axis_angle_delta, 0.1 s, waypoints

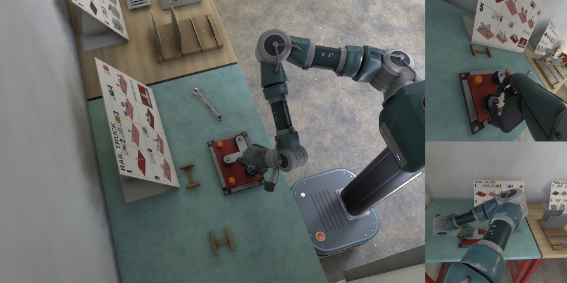R 479 -103 51, 1 -1 -100, 69 -73 1, 10, tips 17 29 107, 19 62 108, 7 45 64, -10 42 56, -22 42 51. Base. Camera 730 291 1245, -12 -40 -91, -96 29 0

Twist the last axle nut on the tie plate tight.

position: 0.0 0.0 0.0; rotation: -0.01 0.00 1.00 15.4; gripper: 1.0; thumb: 0.0 0.1 -0.1; index: -0.1 0.2 0.0; middle: 0.0 -0.1 0.3; ring: 0.0 -0.2 0.2; little: 0.1 -0.2 0.2
base: 0.0 0.0 0.0
